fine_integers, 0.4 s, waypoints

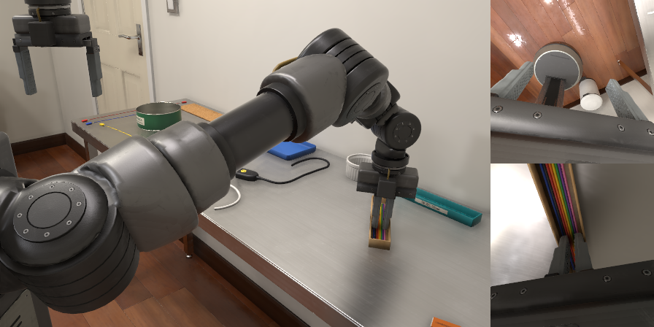R 552 -649 19, 0 0 -100, -18 -98 0, 9. L 454 -59 308, 0 0 -100, 0 -100 0, 110. Camera -246 -455 484, 91 10 -40, 11 -99 0
55194,-64880,1923,-31236,2909,56,901,45355,-5859,30788,31415,-8,-4,11000

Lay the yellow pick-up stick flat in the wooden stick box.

55211,-64874,4338,-31239,2911,69,950,45357,-5859,30789,31412,-7,-2,11000
